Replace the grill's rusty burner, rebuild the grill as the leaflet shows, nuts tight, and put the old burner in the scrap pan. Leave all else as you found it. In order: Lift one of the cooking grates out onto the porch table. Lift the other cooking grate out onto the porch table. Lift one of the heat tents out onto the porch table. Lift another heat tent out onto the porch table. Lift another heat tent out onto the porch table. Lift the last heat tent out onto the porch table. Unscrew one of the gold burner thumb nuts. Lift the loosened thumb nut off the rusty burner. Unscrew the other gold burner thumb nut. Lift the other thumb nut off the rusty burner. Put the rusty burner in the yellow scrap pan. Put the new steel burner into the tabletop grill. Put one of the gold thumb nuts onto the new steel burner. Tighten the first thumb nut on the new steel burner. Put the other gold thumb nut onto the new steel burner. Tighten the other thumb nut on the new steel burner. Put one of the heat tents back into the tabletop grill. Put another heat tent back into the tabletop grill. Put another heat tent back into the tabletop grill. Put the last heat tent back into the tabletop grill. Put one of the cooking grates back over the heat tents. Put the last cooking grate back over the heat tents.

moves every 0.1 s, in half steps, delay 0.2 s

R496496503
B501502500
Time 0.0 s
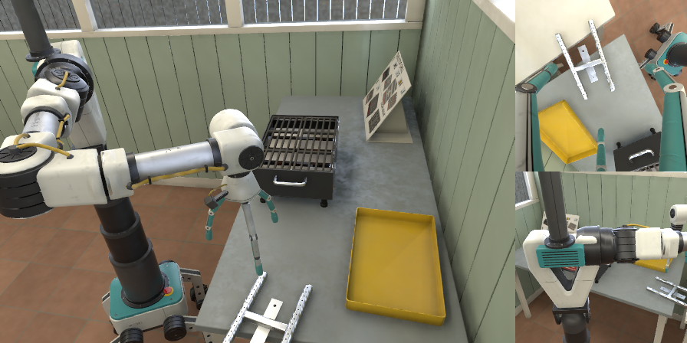C535 R481662415500600500472500596175t500404700i583548700m417548700e401580376

B504506500
B507512500
R499496506 B511519500
B515526500
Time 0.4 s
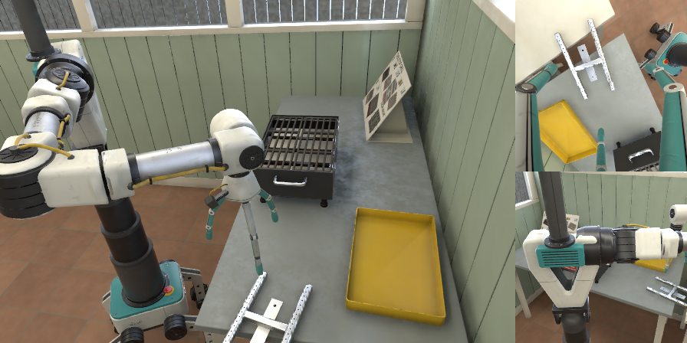C535 R481663416500600500472500596175t500404700i583548700m417548700e401580377

B519533500
B522538500
B525543500
B528547500
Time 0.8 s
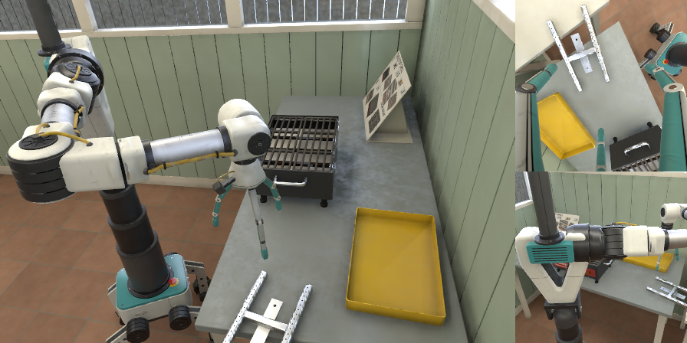C535 R485662429500600500472500596175t500404700i583548700m417548700e404580388

B530551500
B533555500
B535559500
B536561500
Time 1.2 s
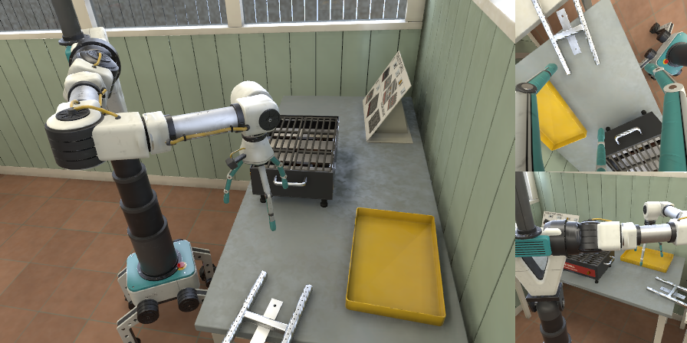C535 R490662452500600500472500596175t500404700i583548700m417548700e410581410

B537563500
B538565500
B539566500
B538565500
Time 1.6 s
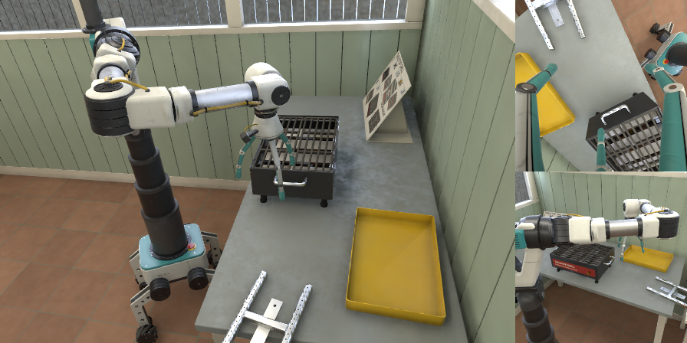C535 R497662481500600500472500596175t500404700i583548700m417548700e417580438

B538564500
B537563500
B537562500
B535559500
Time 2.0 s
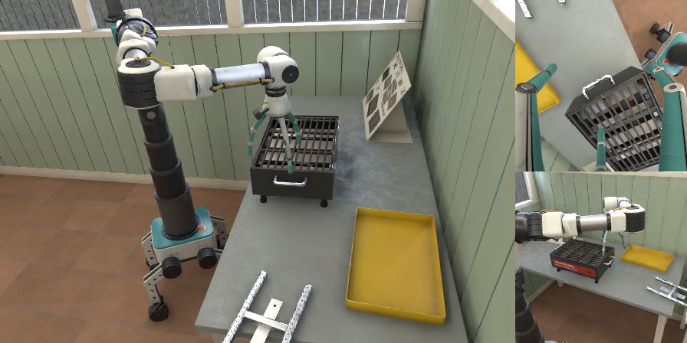C535 R504662508500600500472500596175t500404700i583548700m417548700e424580469

B533556500
B530552500
B528547500
B525542500
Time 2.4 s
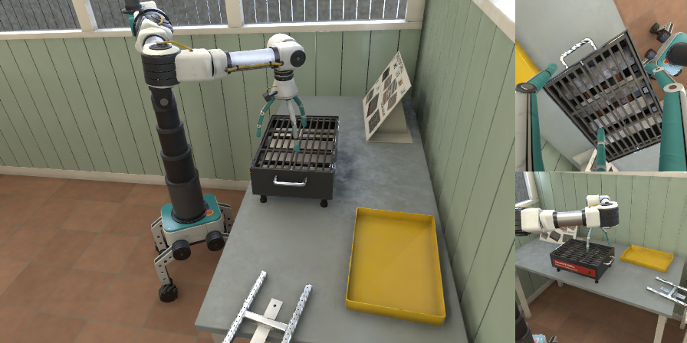C535 R512662539500600500472500596175t500404700i583548700m417548700e431580496

B522537500
B518532500
B515526500
B511519500
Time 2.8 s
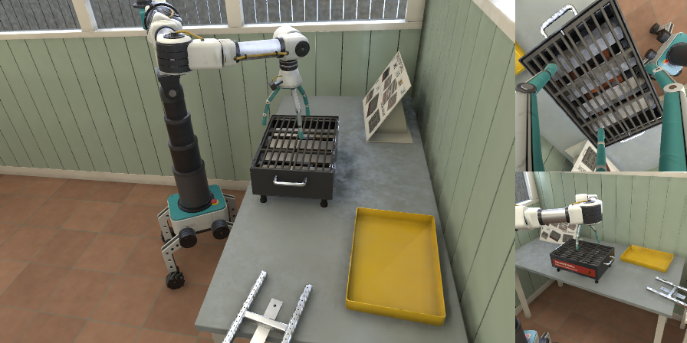C535 R517662558500600500472500596175t500404700i583548700m417548700e436580517

B508513500
hold
hold
hold
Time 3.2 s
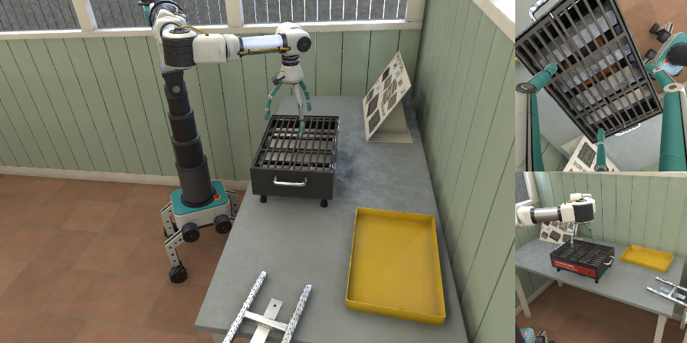C535 R519662566500600500472500596175t500404700i583548700m417548700e439580526

hold
hold
hold
hold
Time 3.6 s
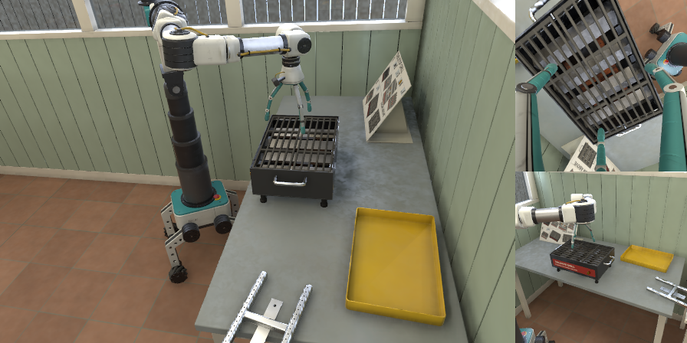C535 R519663565500600500472500596175t500404700i583548700m417548700e439580527

hold
hold
hold
R512498500500484498500t500501500i499500500m501500500
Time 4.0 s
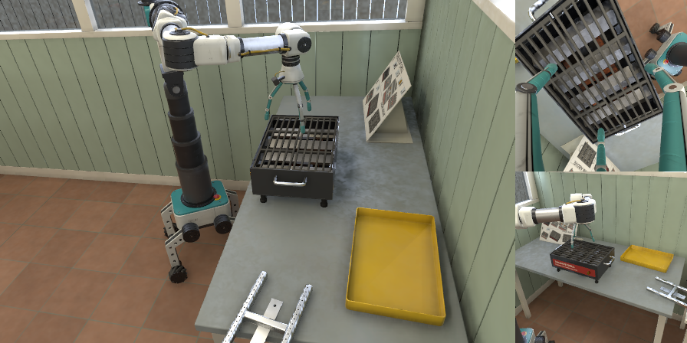C535 R519662566500600500472500596175t500404700i583548700m417548700e439580527

R526498495500466498500t500507500i494497500m506497500
R537500493497440496500t500512500i490494500m510494500
R541500493497422494500t500511500i491494500m509494500
R541502493497410492500t500511500i491494500m509494500
R540504495495406493500t500511500i490495500m509495500
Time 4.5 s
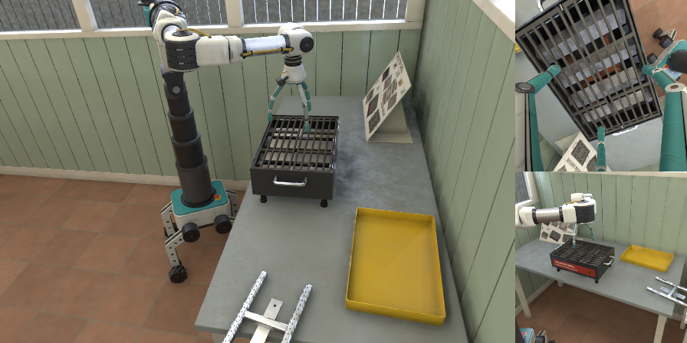C535 R522662565501600500459500591163t500412700i576544700m424544700e441582527

R540508495495404493500t500511500i491495500m509495500
R540510495493406493500t500511500i490495500m510495500
R539516493493416493500t500501500i499499500m501500500
R535518494495432495500t500512501i484491501m515491501
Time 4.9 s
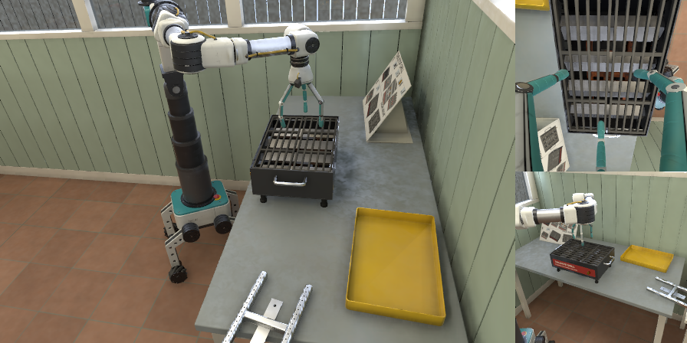C535 R529663564504600499421504561134t500427700i564537700m436537700e444584529

R526514495495456497500t500502500i499499500m501499500
R514508500498476498500t500502499i499499499m502499499
hold
R498498502
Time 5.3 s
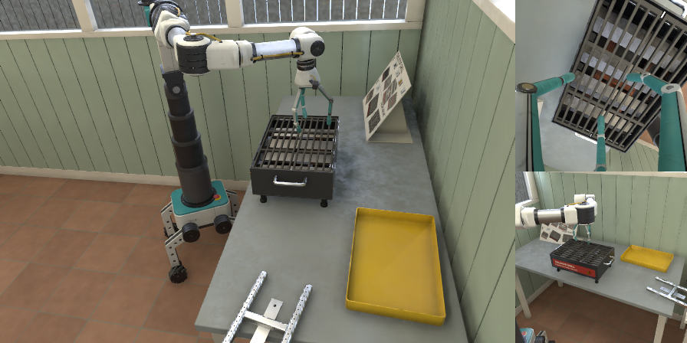C535 R535666563507600499404507528110t500437700i552530701m447531701e448586530

hold
hold
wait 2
R494494503
hold
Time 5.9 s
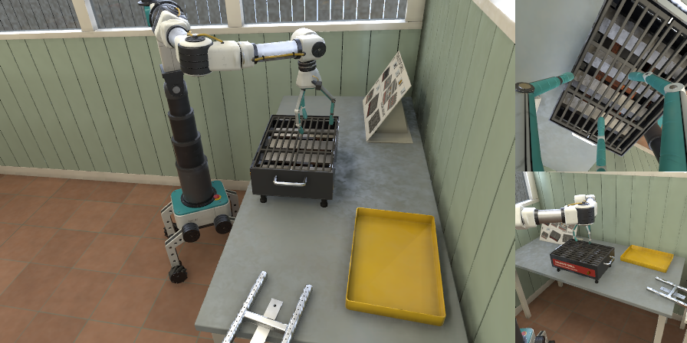C535 R536667563508600498403508522116t500436699i556532699m444532699e448586530

hold
hold
R496496503
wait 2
R498516498
R499538496
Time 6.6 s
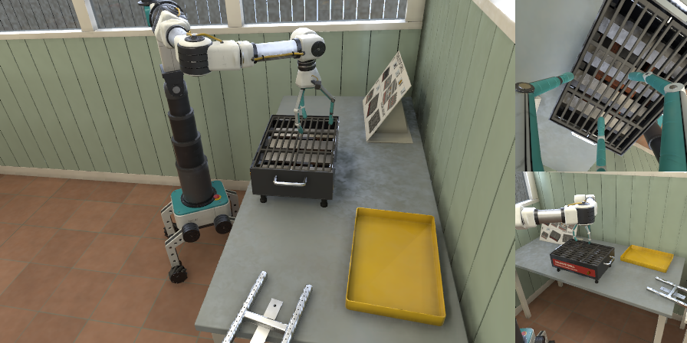C535 R536666563508600498403508522116t500436699i556532699m444532699e448586530

R499566496
R498582498
R498582500
R496572503
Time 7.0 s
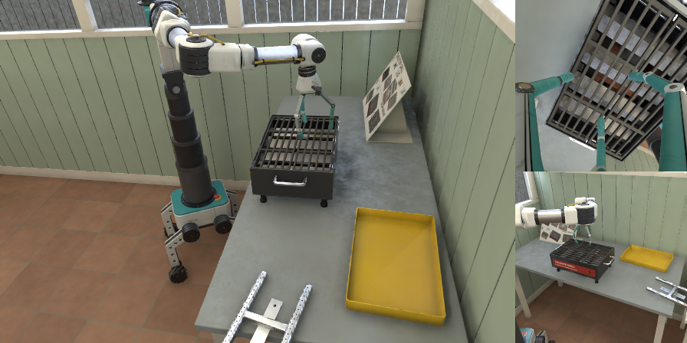C535 R536673562508600498403508522116t500436699i556532699m444532699e448587530

R496554503
R496540503
R496524501
hold
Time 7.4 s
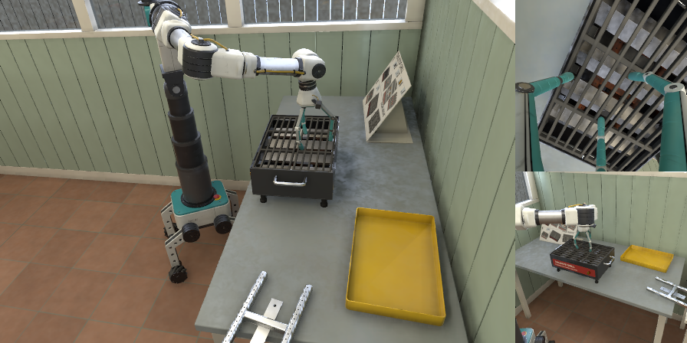C535 R536684562507600498403508522115t500436699i556532699m445532699e450589531

hold
Rt500503500i498498500m502498500
Rt500506500i495497500m504497500
Rt500506500m504497500
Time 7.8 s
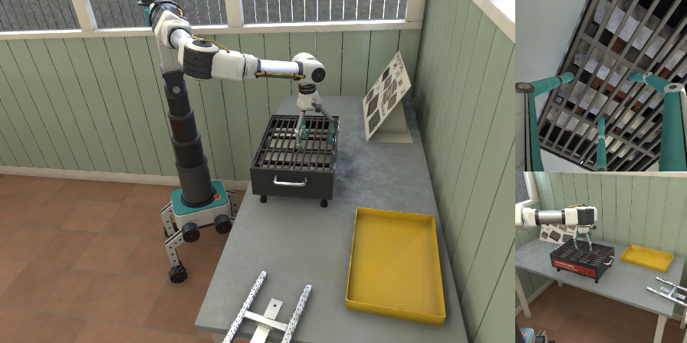C535 R536686562507600498403508522114t500436699i555532699m446532699e450590531

Rt500500501i495497500m505497500
Rt500499500i495497500
Rm504497500
Ri496497500m504497500
